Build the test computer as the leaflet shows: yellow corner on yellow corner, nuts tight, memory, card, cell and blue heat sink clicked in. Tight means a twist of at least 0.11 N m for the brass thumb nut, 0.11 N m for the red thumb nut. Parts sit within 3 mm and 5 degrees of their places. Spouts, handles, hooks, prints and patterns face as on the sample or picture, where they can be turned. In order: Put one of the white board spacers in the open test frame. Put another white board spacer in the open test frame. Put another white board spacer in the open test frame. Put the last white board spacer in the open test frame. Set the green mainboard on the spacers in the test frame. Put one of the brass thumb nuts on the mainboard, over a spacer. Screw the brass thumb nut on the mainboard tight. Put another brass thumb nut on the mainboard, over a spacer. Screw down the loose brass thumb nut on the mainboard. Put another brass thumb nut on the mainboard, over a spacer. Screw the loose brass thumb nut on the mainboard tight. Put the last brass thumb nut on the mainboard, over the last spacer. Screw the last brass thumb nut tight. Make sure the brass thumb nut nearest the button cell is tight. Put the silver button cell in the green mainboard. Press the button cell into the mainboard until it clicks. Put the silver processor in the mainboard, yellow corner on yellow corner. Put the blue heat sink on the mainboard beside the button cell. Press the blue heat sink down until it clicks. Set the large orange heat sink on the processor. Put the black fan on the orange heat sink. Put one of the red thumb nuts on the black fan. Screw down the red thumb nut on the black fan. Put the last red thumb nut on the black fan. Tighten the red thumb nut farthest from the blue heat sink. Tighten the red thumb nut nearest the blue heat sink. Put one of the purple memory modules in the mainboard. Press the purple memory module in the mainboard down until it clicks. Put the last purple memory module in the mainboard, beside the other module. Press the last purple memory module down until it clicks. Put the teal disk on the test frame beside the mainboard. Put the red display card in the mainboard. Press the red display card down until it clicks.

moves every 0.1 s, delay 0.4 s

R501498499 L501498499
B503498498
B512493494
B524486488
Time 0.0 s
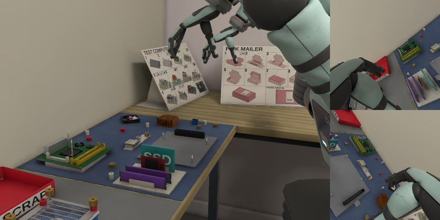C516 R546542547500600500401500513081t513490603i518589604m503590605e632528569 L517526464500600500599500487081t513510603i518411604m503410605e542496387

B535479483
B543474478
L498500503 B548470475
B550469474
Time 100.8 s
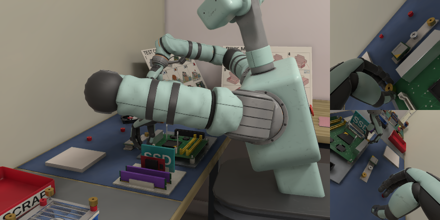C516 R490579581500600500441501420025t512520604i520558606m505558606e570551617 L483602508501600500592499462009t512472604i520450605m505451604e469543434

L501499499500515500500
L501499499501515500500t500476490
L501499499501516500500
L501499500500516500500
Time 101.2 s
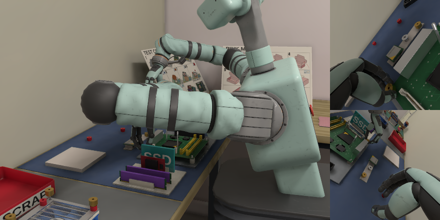C516 R490579581500600500441501420025t512520604i520558606m505558606e570551617 L483602507501600500581499442008t515472604i521450605m504452604e469548426

L501499500500515500500t497480491i496512495m500506497
L502499500500515500500t497477490i496513495m500507497
L502499500500516500500
L501499500500516500500t497478490i497514494
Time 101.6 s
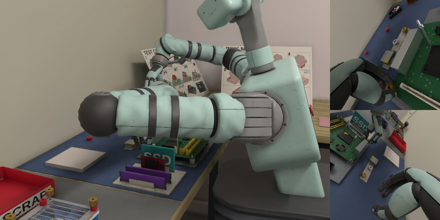C516 R489579581500600500441501420025t512520604i520558606m505558606e570551618 L483602507501600500565500424007t516471604i522450605m504452604e469552420

L501499500500515500500
L502499499501515500500
L502499499501515500500
L502499500500509499500t495478490
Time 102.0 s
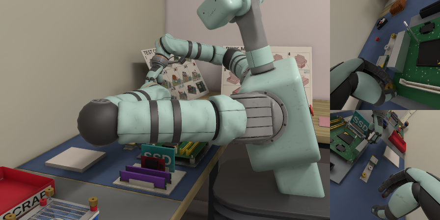C516 R489579581500600500441501420025t512520604i520558606m505558606e570551618 L483602507500600500542500409007t516471604i521449606m504452604e470554415

hold
L502499500500501500500
hold
hold
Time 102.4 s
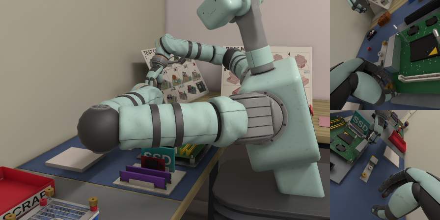C516 R489579581500600500441501420025t512520604i520558606m505558606e571550618 L483602507500600501525501403007t517470604i521449605m504452604e471555412

Lt495483493i497511496m501505497
Lt498494498i499504499m500502499
Lt500501500i500499500m500499500
Lt500501500i500499500m500498500
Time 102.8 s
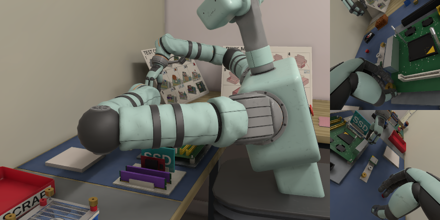C516 R489579581500600500441501420025t512520604i520558606m505558606e571550618 L483602507500600501524501403008t516471604i521449605m504453604e471555412

Lt500502500i500498500m500497500
Lt499502500i500498500m500497500
Lt499505500i500495500m500494501
Lt497505500i500496500m501493501
Lt497503500i499497500m501494501
Lm501497500
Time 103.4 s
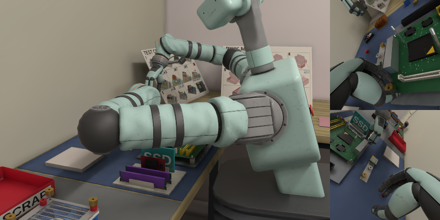C516 R489579581500600500441501420025t512520604i520558606m505558606e571550618 L483602507501600501524501403013t517474604i521447606m504450604e471556412

Lt498500500i499500500
hold
hold
hold
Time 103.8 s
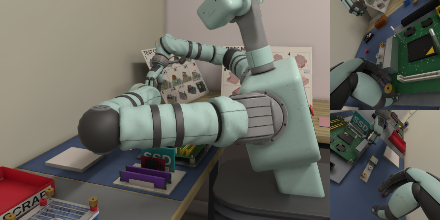C516 R490579581500600500441501420025t512520604i520558606m505558606e571550618 L483602508501600501524500403022t514478604i520443606m505443605e471556413

L501499499499482500500
L501499499499464500500
L502498500500459500500
L501498500500459500500
L501498500500459500500
L501498499499461501500
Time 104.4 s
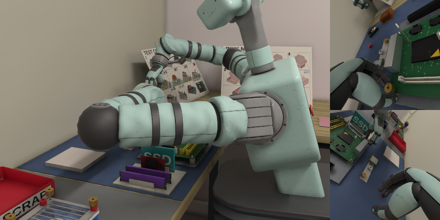C516 R490579581500600500441501420025t512520604i520558606m505558606e570550618 L483603507501600500556499417022t513478604i520443606m505443605e470553417

L501498499499476501500
hold
L501499498500499500500
hold
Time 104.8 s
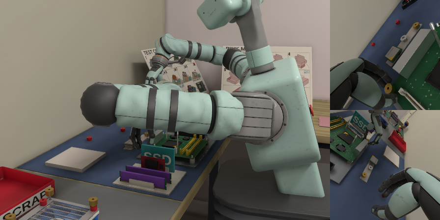C516 R489579581500600500441501420025t512520604i520558606m505558606e570551618 L483602508501600500590499457022t513478604i520443606m505443605e469544433

hold
hold
hold
hold
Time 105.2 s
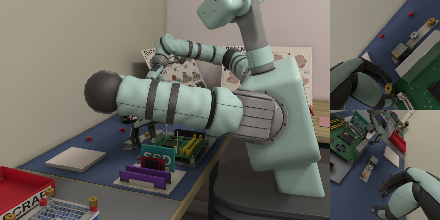C516 R489579581500600500441501419025t512520604i520558606m505558606e570551617 L483602507501600500593499464022t513478604i520443606m505443605e470542435

L501499499
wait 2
Lt500498500i500504499m500502500
Lt500496500i500506499m500504500
Lt500496500i500505500
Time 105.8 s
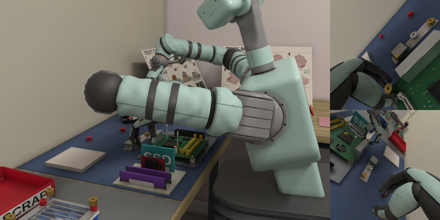C516 R490579581500600500441501420025t512520604i520558606m505558606e570551618 L484603508501600500593499464022t513478604i520443606m505443605e470542435

Lt500496500i500504500m500504500
Lt500496500i500504500m500504500
Li500502500m500504500
Lt500499500m501500500
Lt501490497i499504498m500503498
Lt502482493i498509496m500507496
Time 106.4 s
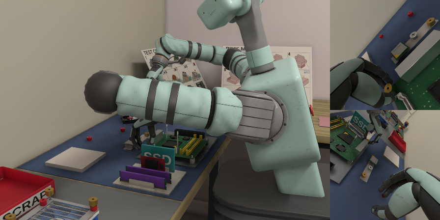C516 R490579581500600500441501420025t512520604i520558606m505558606e570551618 L484603508501600500593499464012t513474605i520449605m505448605e470542435

Lt502479491i498510496m499509495
Lt502479491i498511496m499510496
hold
Lt502479491i498512496
Lt502478490m500509496
hold
L501498499500501500500i497512495
L501498499500507500500
L500498499500513500500
L500498499500515500500
L501498499501515500500
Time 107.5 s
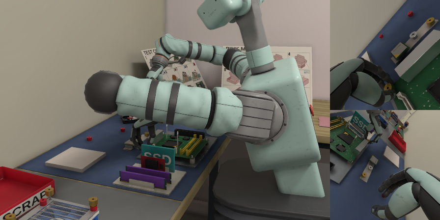C516 R490579581500600500441501420025t512520604i520558606m505558606e570551617 L484603508501600500593499463008t514471604i521450605m504450604e470542435

L501498499501515500500t499478491i497513495
L501498500500516500500
L501498500500516500500
L501498500500515500500t496478490i498514494m501507497
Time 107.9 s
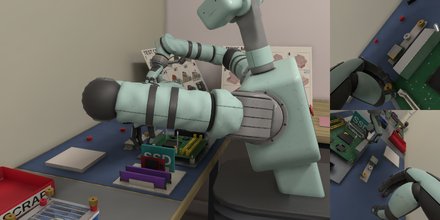C516 R489579581500600500441501420025t512520604i520558606m505558606e570551618 L484603508501600500585499447008t516471604i521450605m504451604e469547428

L501499499500515500500
L500498498501516500500
L500498498501516500500t495479490i497509496m501509495
L500499499500515500500
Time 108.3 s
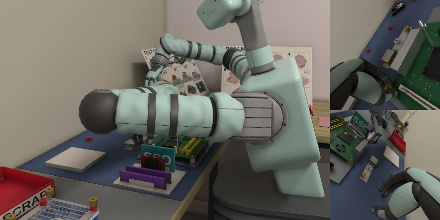C516 R490579581500600500441500420025t512520604i520558606m505558606e571550618 L484603508501600500567499426007t517470604i520451605m504451604e469551422

L500498499500515500500
L500498498500516500500t492480491m500509496
L500498498500516500500
L500498499500514500500t490480491i499511496
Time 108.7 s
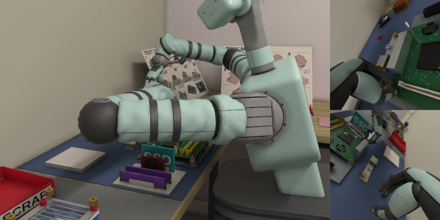C516 R490579581500600500441501420025t512520604i520558606m505558606e570551618 L484603508500600500550500414006t518469603i520452604m505450604e470554417

L500498499500509500500
Lt489480491
hold
Lt489481490i498507497
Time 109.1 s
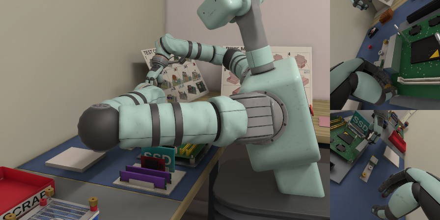C516 R490579581500600500441500420025t512520604i520558606m505558606e570551618 L484603508500600500529500404006t519469603i519451604m505450604e470556413

Lt494486494i499503499m499509496
Lt497495499i500501500m500503499
Lt500501500i500499500m501500500
Lt500502500i500498500m500499500
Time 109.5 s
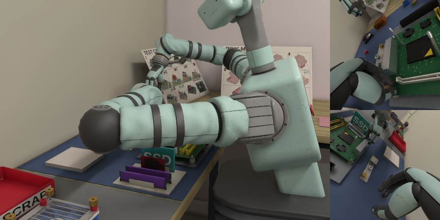C516 R490579581500600500441500420025t512520604i520558606m505558606e570551617 L484603508500600500523500403003t517468603i520456603m505449605e470556413

L498499498t499502500i500498500m500498500
Lt499502500i500498500m500498500
Lt497505500i500495500m500495500
Lt495506500i500493500m500497500
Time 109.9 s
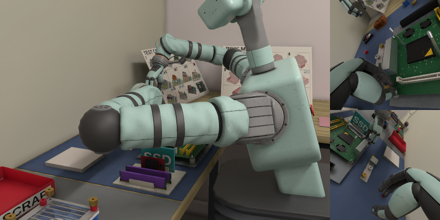C516 R490579581500600500441500420025t512520604i520558606m505558606e570551617 L484602508500600500523500403007t519470604i520454604m506448605e470556413

Lt493507500i499492500
Lt496504501i499495501
Lt498501501
Li500500501
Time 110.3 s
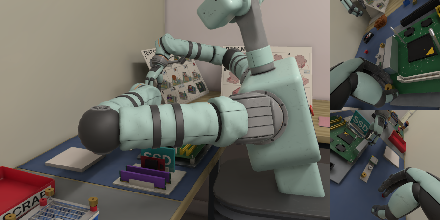C516 R489579581500600500441501420025t512520604i520558606m505558606e570551618 L483603508500600500523500403016t517475604i521448604m506444605e470556413

Lt500499500
hold
hold
L501489499t500503500i500497500m500497500
L501479501
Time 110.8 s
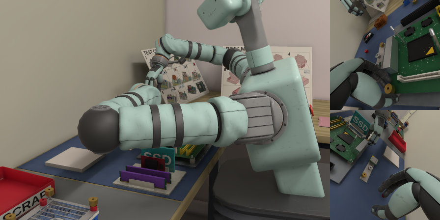C516 R489579581500600500441501420025t512520604i520558606m505558606e570551618 L483603508500600500524500403022t513478605i520443606m505444605e470556413

L501472510m500497500
L501469523500501500500
L501479541500503500500t500501500
L501492554500504500500
L500499559501504500500
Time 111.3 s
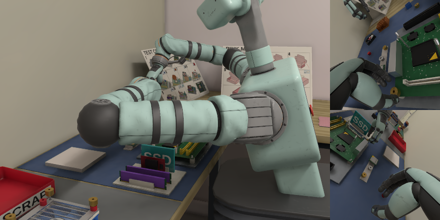C516 R490579581500600500441501420025t512520604i520558606m505558606e571550618 L483595510500600500524500403027t513480605i520441606m506441605e470550415

L501503558501503500500
L501510553501503501500
L501516545502503501500
L501519528
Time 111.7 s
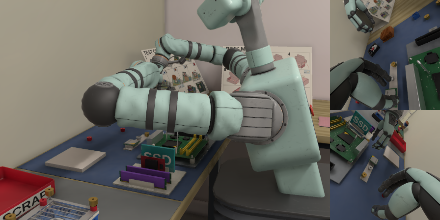C516 R489580581500600500441501420025t512520604i520558606m505558606e570551618 L483590535501600499518499402028t513481605i520440606m506440605e469548437

L501518513501501501500
L501510504
hold
hold
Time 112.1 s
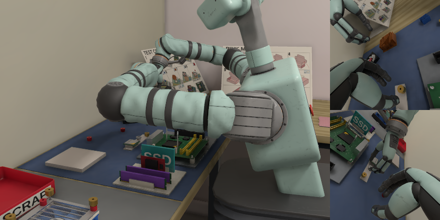C516 R490579581500600500441501420025t512520604i520558606m505558606e570550617 L483597552501600500514499401028t513481605i520440606m506440605e473554456

hold
hold
hold
L500499498
hold
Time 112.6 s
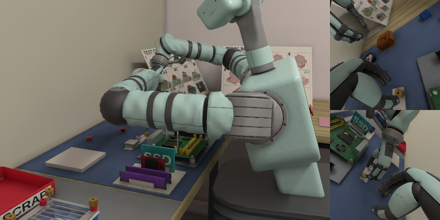C516 R490579581500600500441501420025t512520604i520558606m505558606e570550618 L483599553500600500514500401028t513481605i520440606m506440605e473556457

L500498499
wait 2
L501506498
L501512498
L501513499
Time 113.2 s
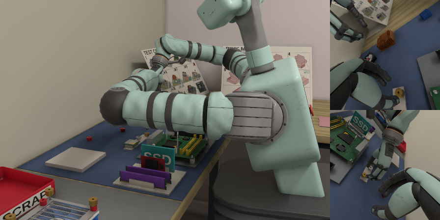C516 R490579581500600500441501420025t512520604i520558606m505558606e570550618 L483599553500600500514500401028t513481605i520440606m506440605e473556457

L501511499
L501508499
L501505499
L501502499
